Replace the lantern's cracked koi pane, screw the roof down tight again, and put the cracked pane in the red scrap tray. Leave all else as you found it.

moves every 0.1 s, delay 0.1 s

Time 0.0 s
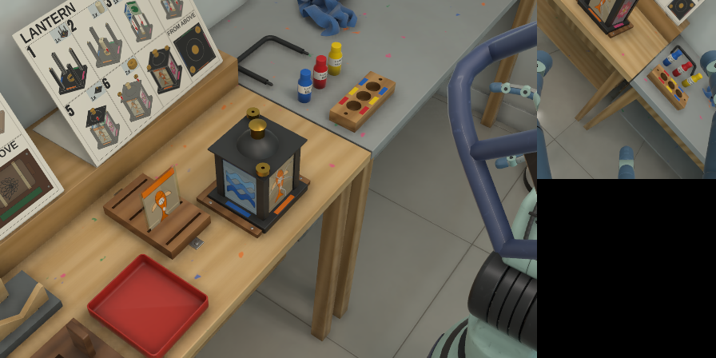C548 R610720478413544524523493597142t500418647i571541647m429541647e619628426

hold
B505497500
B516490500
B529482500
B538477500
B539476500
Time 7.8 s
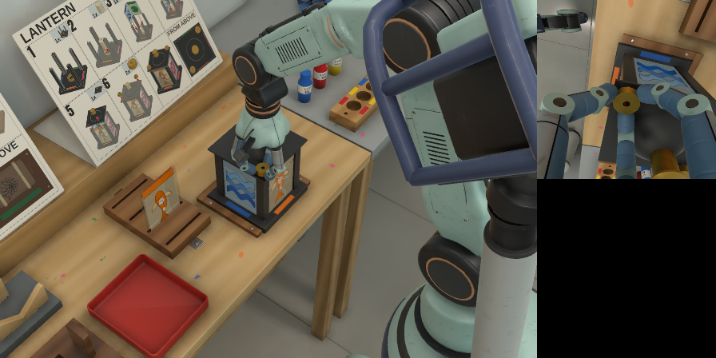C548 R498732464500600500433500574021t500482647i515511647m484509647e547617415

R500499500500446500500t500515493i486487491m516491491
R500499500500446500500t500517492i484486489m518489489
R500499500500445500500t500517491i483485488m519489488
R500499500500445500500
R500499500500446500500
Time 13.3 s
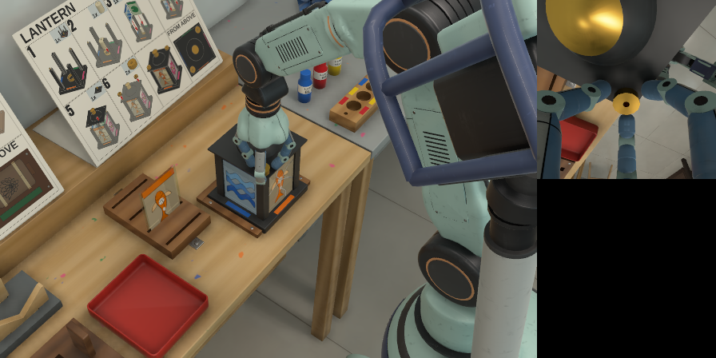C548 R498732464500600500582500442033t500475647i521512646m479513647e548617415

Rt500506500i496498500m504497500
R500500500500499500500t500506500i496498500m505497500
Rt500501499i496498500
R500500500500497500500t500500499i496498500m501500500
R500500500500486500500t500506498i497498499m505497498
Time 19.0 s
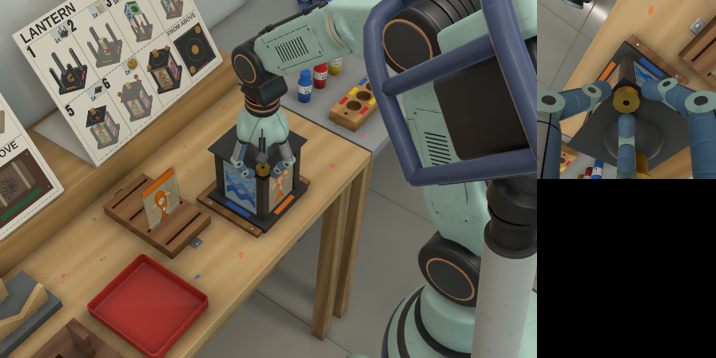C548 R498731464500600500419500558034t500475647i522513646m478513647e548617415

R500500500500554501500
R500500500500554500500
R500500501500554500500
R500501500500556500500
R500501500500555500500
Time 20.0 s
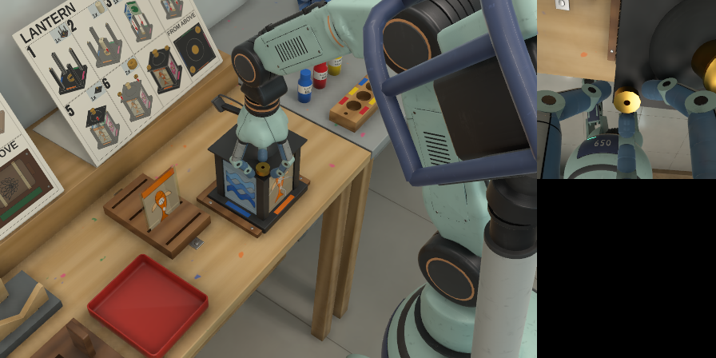C548 R498731464500600499595500532034t500475647i522513646m478513647e548617415

R500501500501554500500
R500501500500553500500
R500501500500545500500
R500500500500535500500
R500500499500519500500
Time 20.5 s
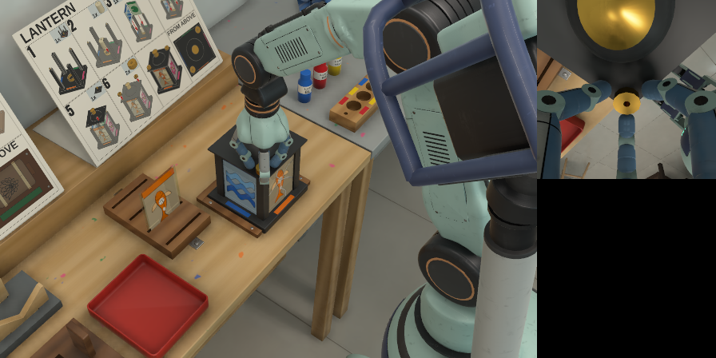C548 R498731464500600500587500451034t500475647i522513646m478513647e547617415

R500500500500506500500
hold
hold
Rt500505500i496498500m504497500
hold
Rt500505500i496498500m505497500
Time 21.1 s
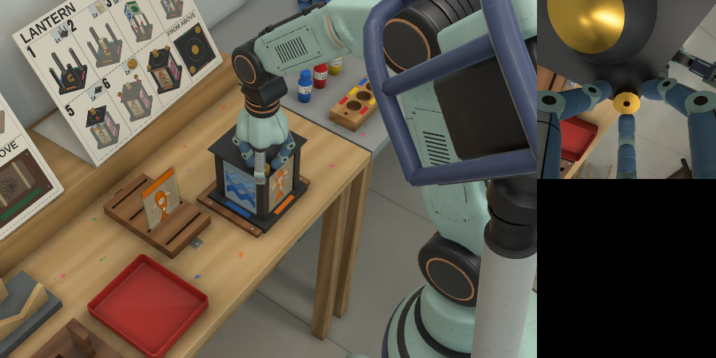C548 R498731464500600500581500442033t500476647i521512646m479512647e547617415

R500500500500499500500t500505500i496498500m505497500
Rt500505500i496498500m505497500
R500500500500497500500t500501500i496497500m501500500
R500500500500486500500t500506497i493496496m508495495
R500500500500474500500t500512494i486491492m516491491
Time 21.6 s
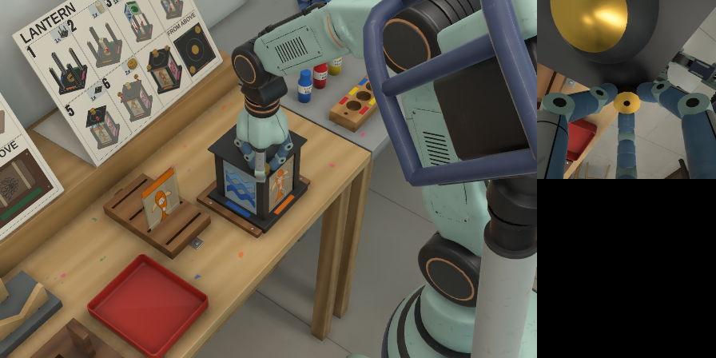C548 R498731464500600500583500444023t500481647i517510647m483510648e547617415

R500500500500461500500
R500500500500450500500
R500499500500446500500t500513494i486490492m516491491
R500499500500445500500t500514493i484489490m518490489
R500499500500445500500t500516492i482487488m520488488
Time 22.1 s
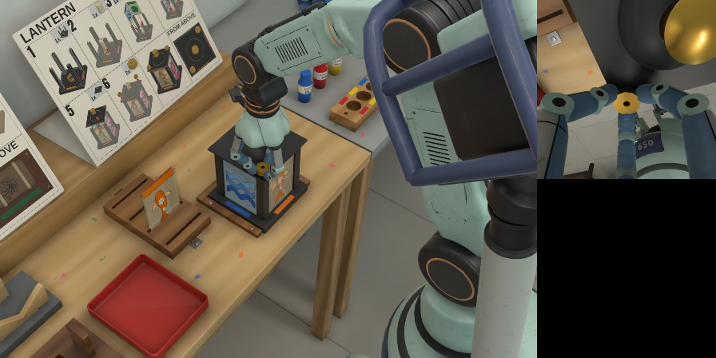C548 R498731464500600500598500518020t500482646i516510646m484509646e548617415

R500499500500446500500
R500499500500445500500
R500499500500445500500i483487489
R500499500500446500500
R499499500500445500500
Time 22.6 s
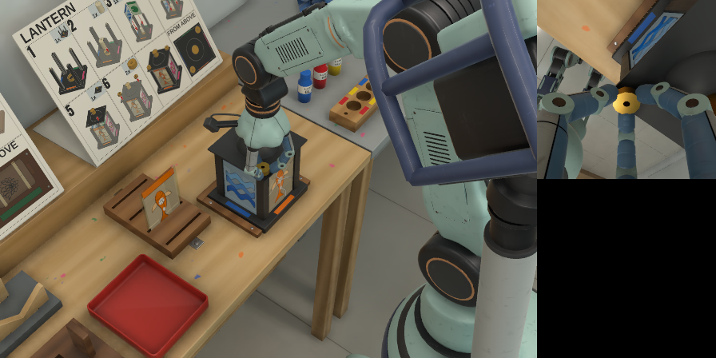C548 R498731464500600500524500597019t500482646i515510646m485509646e548617415

R499499500500445500500
R500499499500446500500
R500499499500446499500
R500499500500445499500
R500499500499445500500
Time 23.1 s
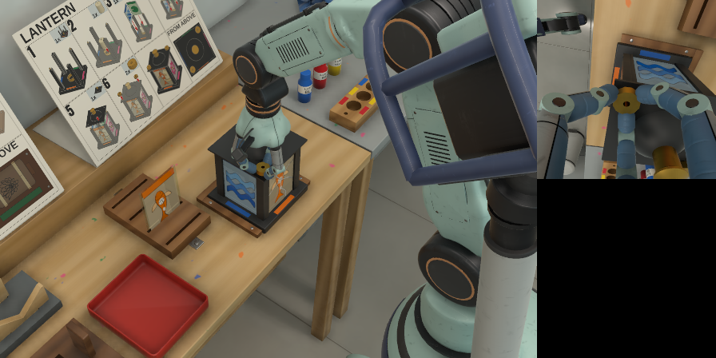C548 R498731464500600500436500577019t500482646i515510646m485509646e548617415

R500499499500445500500
R500499499500445500500
R500498499500446500500
R500499500500446500500
R500499500500446499500i484486489
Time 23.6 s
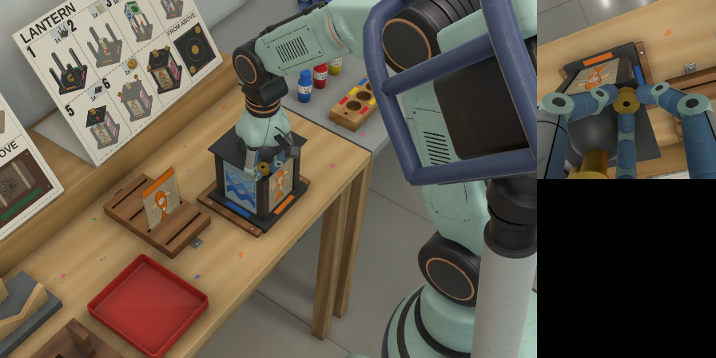C548 R498731464500600500404500472019t500482646i515510646m484509646e548617415

R500498499500445499500
R500498499500445500500
R500499500500446500500
R500498500500446500500
R500498500500445500500
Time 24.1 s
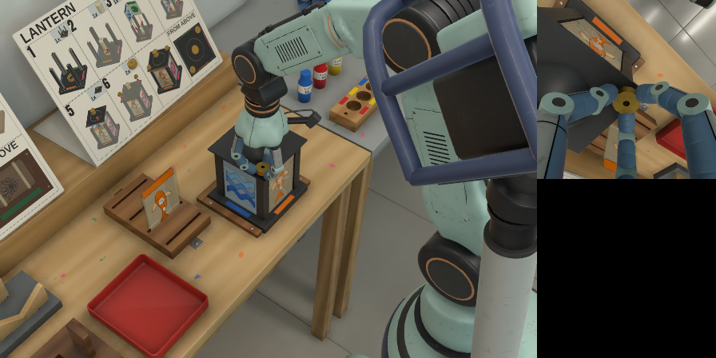C548 R498731464500600500465500406019t500482646i516509646m485509646e548617415

R501498500500447500500
R500498500500455500500
R500498500500465500500
R500498500500480500500
hold
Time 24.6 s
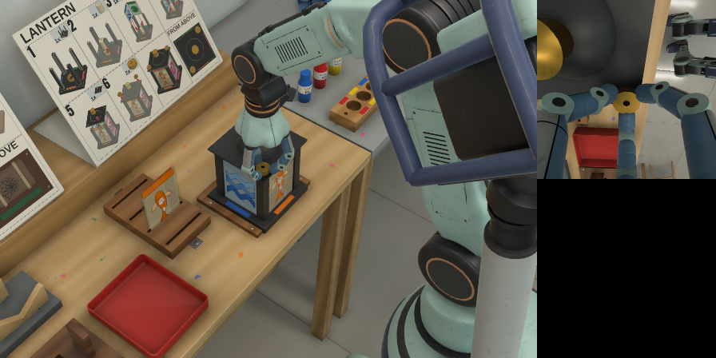C548 R498731464500600500551500414019t500482646i516509646m485509646e548617415

R500498500500499500500
Ri483486489m518488489
Rt500512494i487489492m514490492
Rt500504498i495496498m505497498
R500499500500501500500t500499500i501501500m499501500
Rt500497500i503502500m498502500
R500499500500503500500t500495500i504502500m496502500
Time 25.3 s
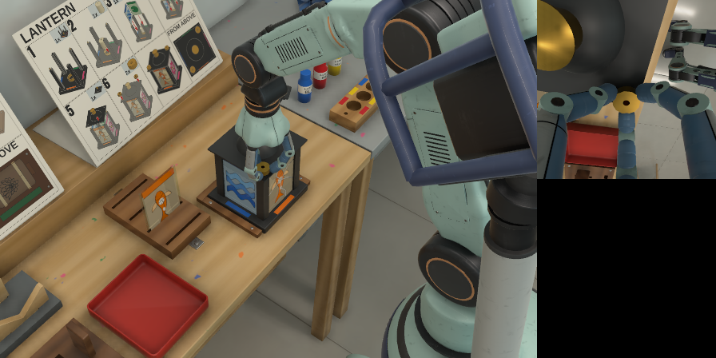C548 R498731464500600500556500417022t500481647i517510647m484510647e548617415

R500499500500514500500t500494500i505503500m494503500
R500500500500527500500t500496500i503502500m495502500
R500500500500540500500m497501500
R501500500500550500500
R500500500500553500500
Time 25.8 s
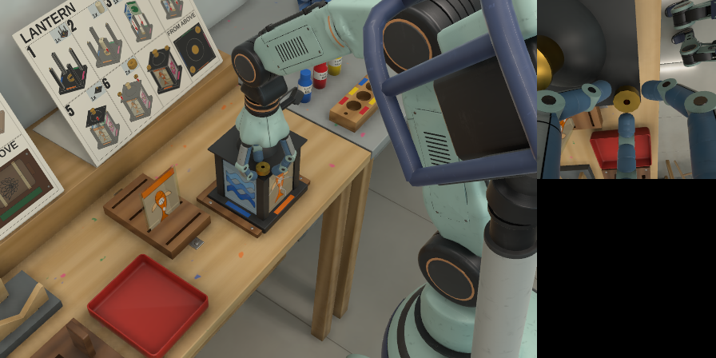C548 R498731464500600500520500402034t500474647i522513647m478513647e548617415

R500499500500554500500
R500499500500555500500
R500500500500555500500
R500500500500555500500
R500500500500554500500
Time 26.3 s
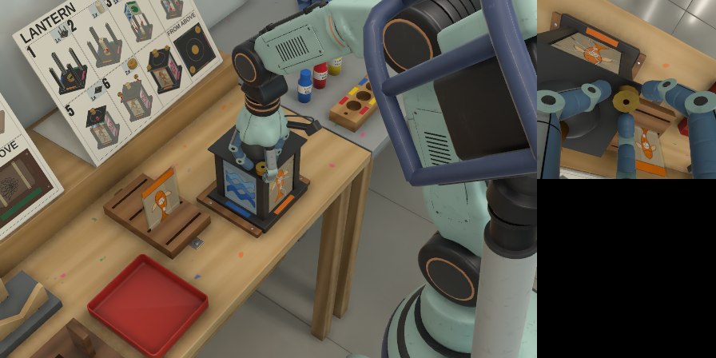C548 R498730464500600500426500433035t500474647i522513647m478513647e548617415

R500500500500555500500
R500500500500554500500
R500500500500555500500
R500500500500555500500
R500500500500555500500
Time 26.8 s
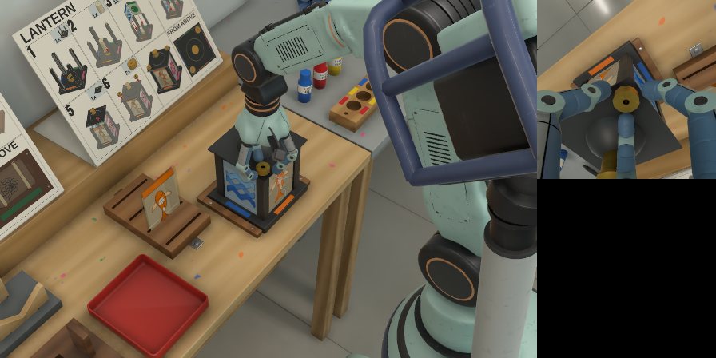C548 R498730464500600500408500540035t500474647i522513647m478513647e548617415

R500500500500554501500
R500500500500555501500
R500500500500554500500
R500500500500555500500
R500500500500554500500
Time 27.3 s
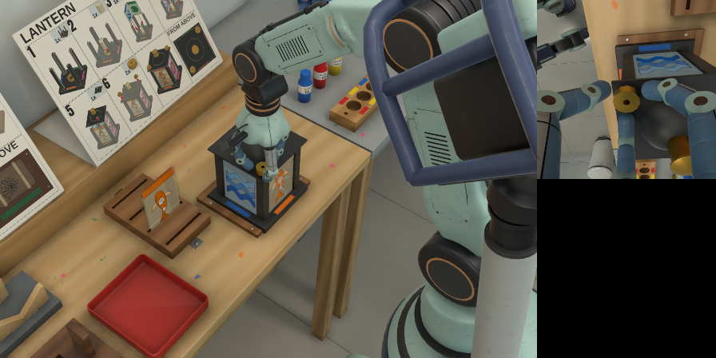C548 R498730464500600500478500598035t500474647i522513647m478513647e548617415

R500500500500556500500
R500501500500555500500
R500501500500554500500
R500501500500554500500
R500500500500555500500
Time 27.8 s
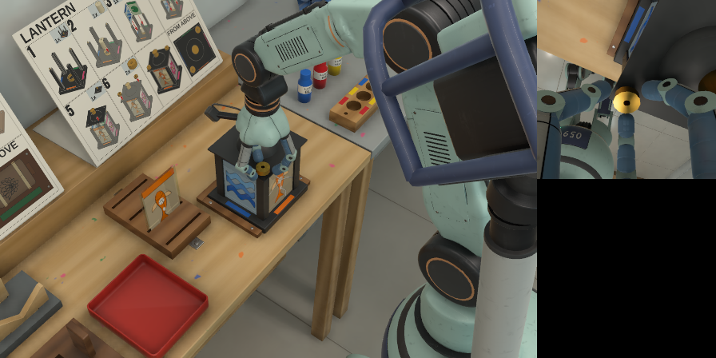C548 R498731464500600500573500568035t500474647i522513647m478513647e548617415

R500500500501555500500
R500501500501555500500
R500501500500553500500
R500501500500545500500
R500500500500534500500
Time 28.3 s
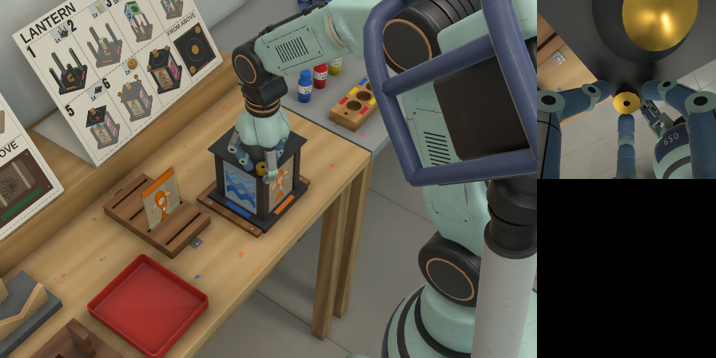C548 R498731464500600500596500471035t500474647i522513647m478513647e548617415

R500500500500520500500
R500500500
hold
hold
Rt500505500i496497500m505497500
hold
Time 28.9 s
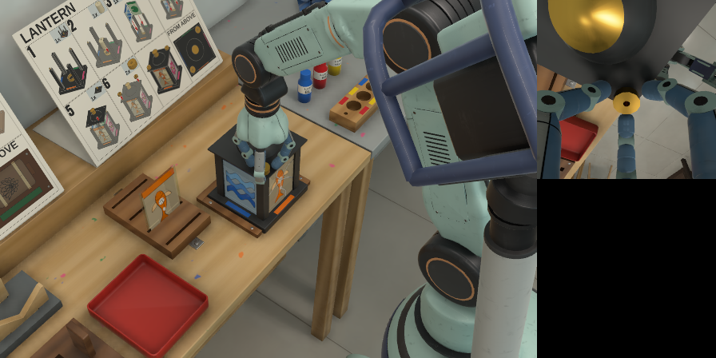C548 R498731464500600500581500442034t500475647i522513647m478512647e548617415

Rt500505500i496497500m505497500
R500500500500499500500t500505500i496497500m505497500
Rt500505500i496498500m505497500
R500500500500497500500t500501499i499499499m502499499
R500500500500486500500t500507497i491495496m509495495
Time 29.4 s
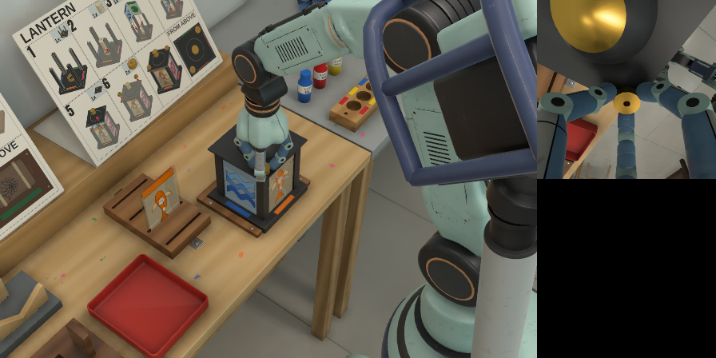C548 R498731464500600500582500443023t500480647i517510647m483509648e548617415

R500500500500474500500t500513493i484491491m517491490
R500500500500460500500t500514493i483490490m519491489
R500500500500450500500t500511495i487491493m515493492
R500499500500447500500t500512495i485489492m517493491
R500499500500445500500t500513494i484488490m520492489
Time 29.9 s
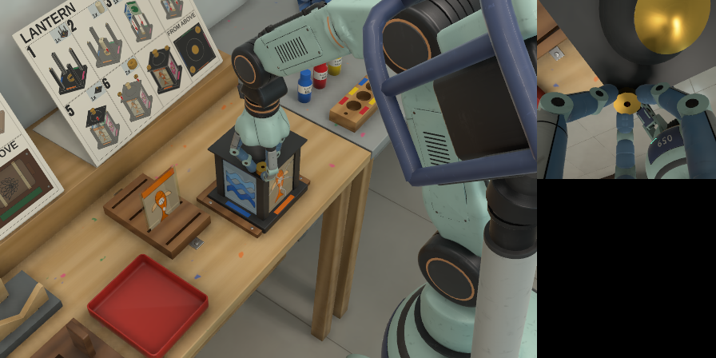C548 R498731464500600500600500497020t500482646i515510646m484507646e548617415

R500499500500446500500t500515493i482487488m522491488
R500499500500445500500
R500499500500445500500
R500499500500445500500m522492488
R500499500500446500500
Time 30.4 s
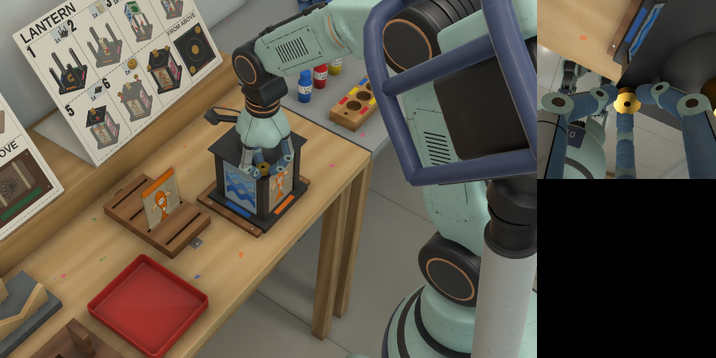C548 R498731464500600500552500585019t500482646i515510646m484507646e548617415

R500499500500445500500
R499499500500446500500
R499499500500444499500
R499499500500444499500
R499499500500446500500i482486489m522493488
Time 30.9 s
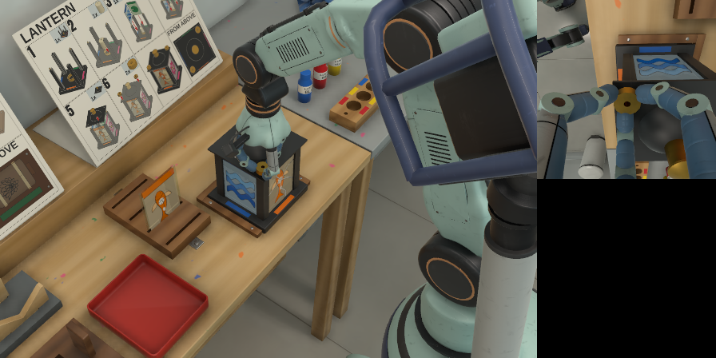C548 R498731464500600500452500588019t500482646i515510646m484507646e548617415

R499499500500446500500
R499499500500446500500
R499499500500445500500
R499499499500445499500
R499499499500444499500
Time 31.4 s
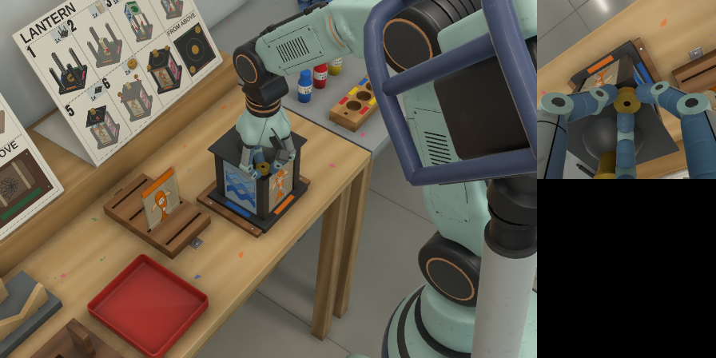C548 R498731464500600500400500504019t500482646i516509646m485508646e548617415

R499499499500445500500
R500499499500446500500
R500499499500445500500
R500499499500445500500
R500499499500445500500
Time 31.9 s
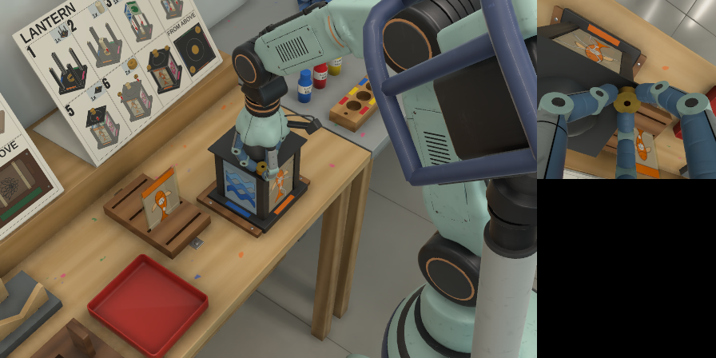C548 R498731464500600500447500415019t500482646i516509646m485508646e548617415

R500499499500444499500
R500499499500446499500
R501499499500455500500
R501499500500465500500
R501499500500480500500
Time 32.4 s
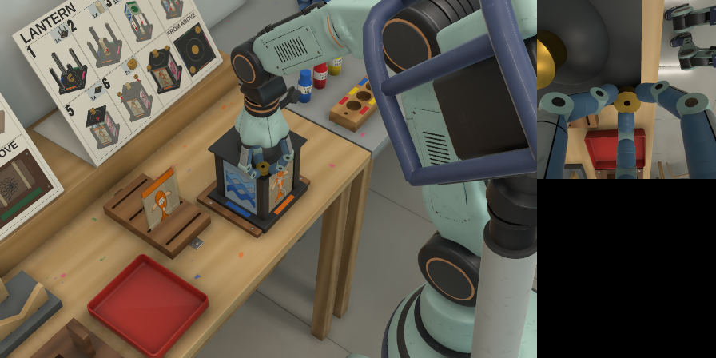C548 R498731464500600500541500409019t500482646i516509646m485508646e548617415

hold
hold
Rt500511495i485490491m516494492
R501499500500501500500t500504499i495496498m506498498
Rt500499500i501500500m499501500
R500499500500503500500t500497500i503502500m498502500
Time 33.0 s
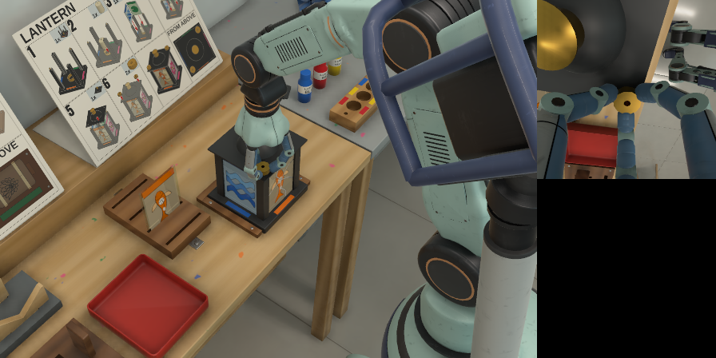C548 R498731464500600500557500418021t500481647i517509647m484508647e548617415

R500499500500514500500t500496499i504502499m496503499
R500499500500527500500t500494499i505503499m494504499
R500500500500541500500t500496500i503502500m495503500
R500500500500550500500m498502500
R500500500500554500500
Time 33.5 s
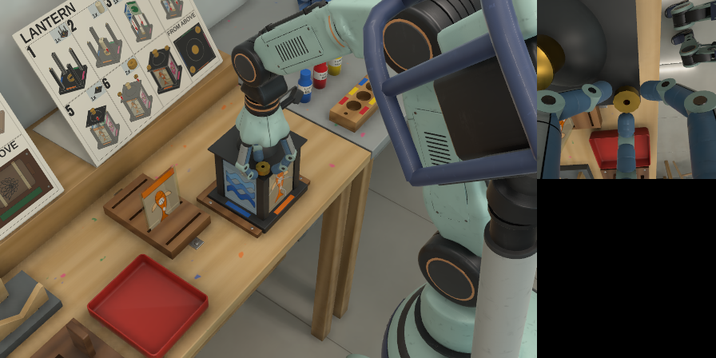C548 R498730464500600500521500402034t500475646i522512646m478512646e548617415

R500499500500555500500
R500499500500555500500
R500500500500554500500
R500500500500554500500
R500500500500555500500
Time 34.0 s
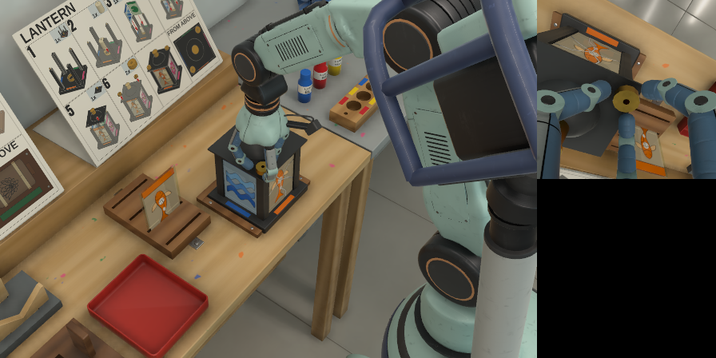C548 R498730464500600500426500432034t500474646i522512646m478513646e548617415

R500500500500554500500
R500500500500554500500
R500500500500554500500
R500500500500554500500
R500500500500555500500
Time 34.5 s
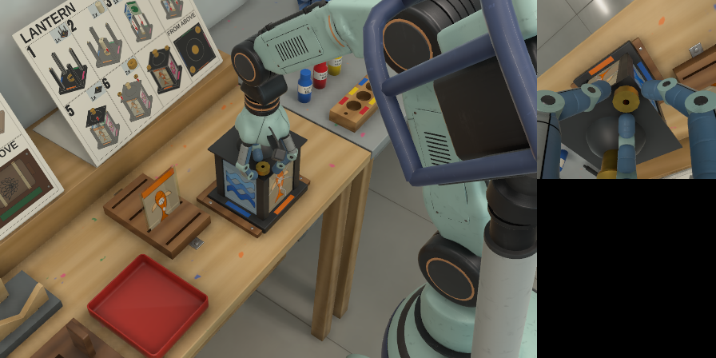C548 R498730464500600500405500530034t500474646i522512646m478513646e548617415

R500500500500555501500
R500500500500555501500
R500500500500555500500
R500500500500554500500
R500500500500555500500
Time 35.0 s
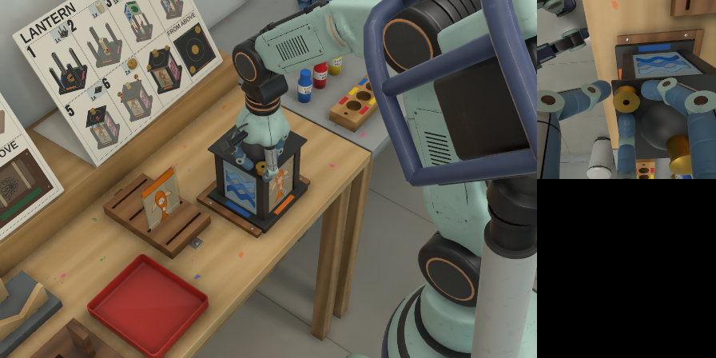C548 R498730464500600500478500598034t500474646i522512646m478513646e548617415

R500500500500554500500
R500501500500554500500
R500501500500555500500
R500501500500555500500
R500500500500554500500
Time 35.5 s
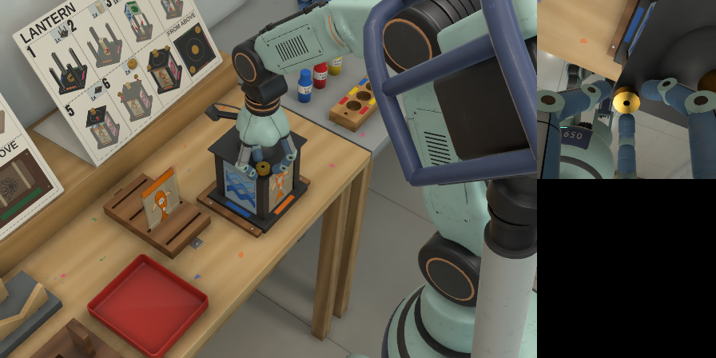C548 R498730464500600500580500560034t500474646i522512646m478513646e548617415

R500500499500555500500
R500501500501555500500
R500501500501553500500
R500501500500546500500
R500500500500534500500
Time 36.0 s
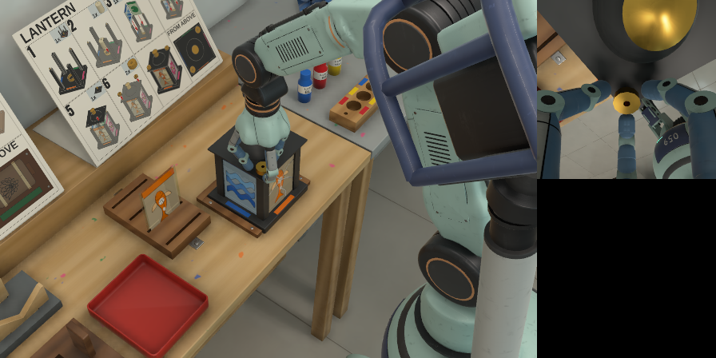C548 R498731464500600500596500471034t500474646i522512646m478513646e548617415

R500500500500520500500
hold
hold
Rt500505500i496498500m503498500
hold
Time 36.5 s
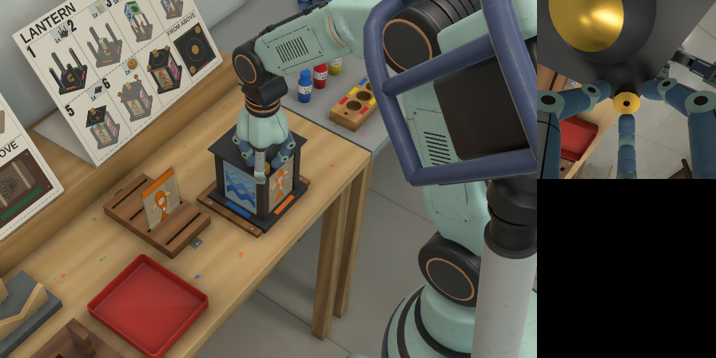C548 R498731464500600500581500442034t500474646i522512646m478513646e548617415

R500500500500499500500t500505500i496498500m503498500
Rt500505500i496498500m503498500
Rt500505500i496498500m503498500
R500500500500497500500t500499500i499500500m503498500
R500500500500486500500t500499500i501500500m501499501
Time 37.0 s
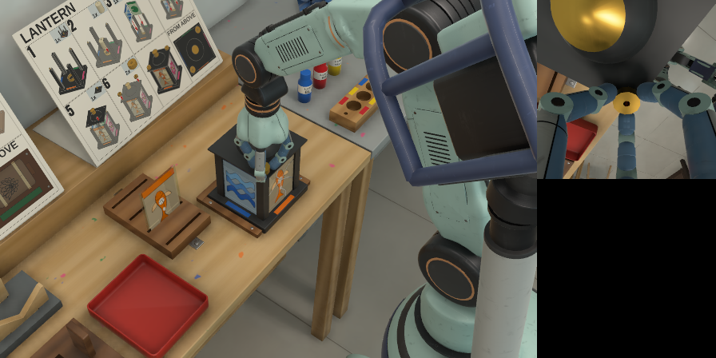C548 R498731464500600500582500443023t500481647i517510647m483510646e548617415

R500500500500474500500t500507497i492495496m507496497
R500500500500460500500t500514494i484490491m514492492
R500500500500450500500t500518492i479487488m519489488
R500500500500446500500
R500499499500446500500
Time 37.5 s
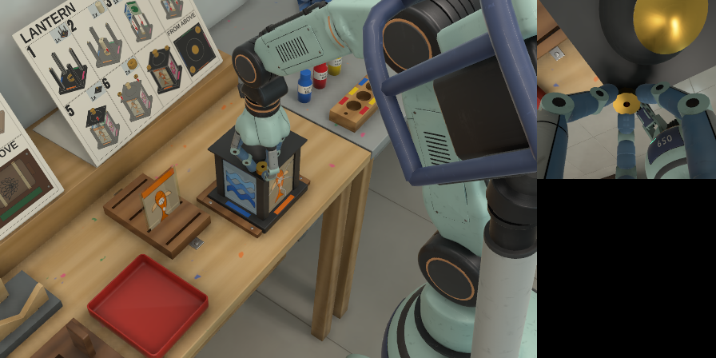C548 R498731464500600500600500498020t500482646i516510646m484509646e548617415

R500499499500444500500t500516492i481489489
R500499500500445500500
R500499500500446499500
R500499500500446499500
R500499500500445500500
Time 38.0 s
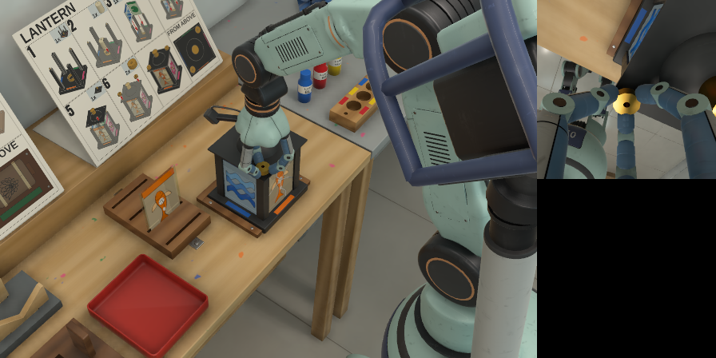C548 R498731464500600500553500585019t500483646i515510646m484509646e548617415

R501499500500446500500
R501499500500444500500m520491488
R500499500500445500500
R500499501500445500500
R500499501500445500500
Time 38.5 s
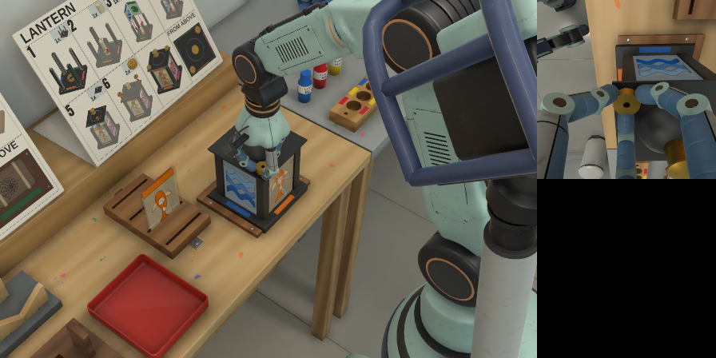C548 R498731464500600500453500588019t500483646i515510646m484509646e548617415

R500499501500445499500
R500499501500444499500
R499499500500446500500
R499499500500446500500
R499499500500445500500
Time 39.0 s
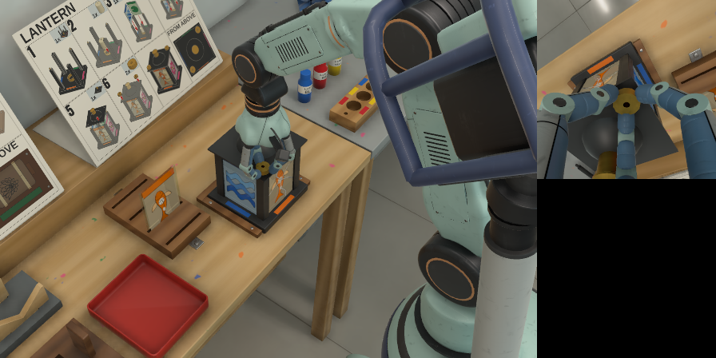C548 R498731464500600500400500503019t500483646i515509646m484509646e548617415

R499499500500445500500
R499499500500446500500
R499499500500445500500
R499499500500445500500
R499499500500446500500
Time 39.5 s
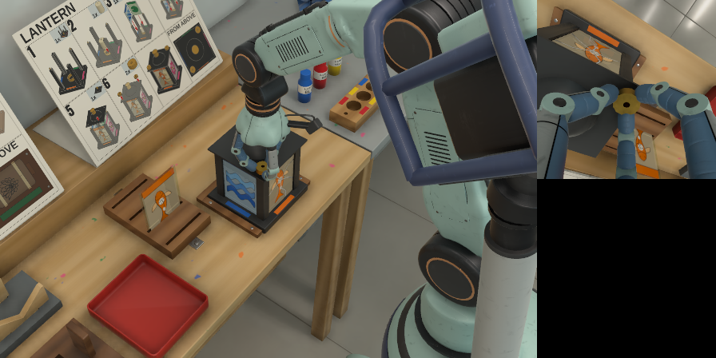C548 R498731464500600500447500415019t500483646i516509646m484509646e548617415

R499499500500445500500
R500500499500447500500
R500500499500455500500
R500500500500465500500i480491489m518490489
R500500500500481500500
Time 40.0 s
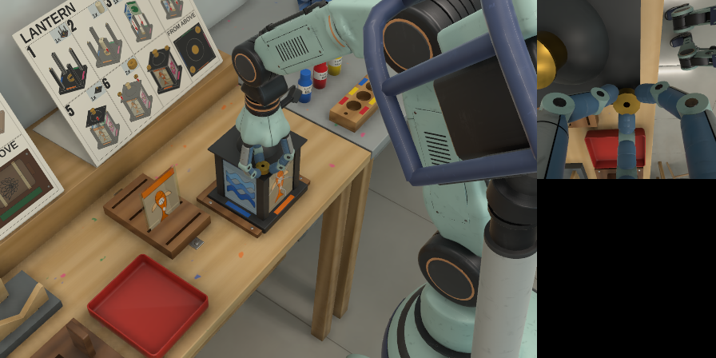C548 R498730464500600500542500409019t500483646i516509646m484509646e548617415

R500500499500494500500
hold
hold
R499494499500502500500
R498488498500504500500
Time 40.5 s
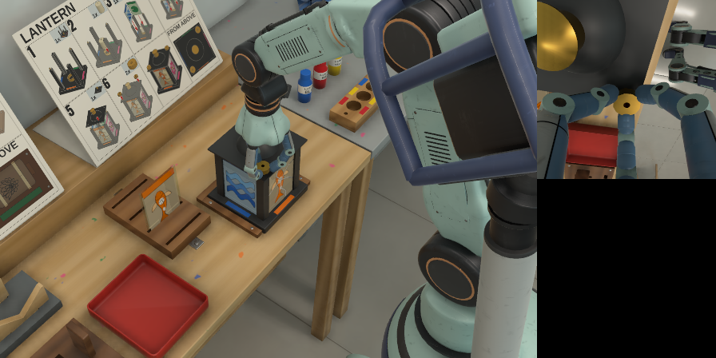C548 R498730464500600500557500418019t500483646i515510646m484509646e548617415

R494485492500511500500
R488486486500520500500
R481494478500530500500t499512494i484492491m517491491
R477503473500538500500t499514493i482491490m519490490
R479511475499540501500t499515492i481490489m521489488
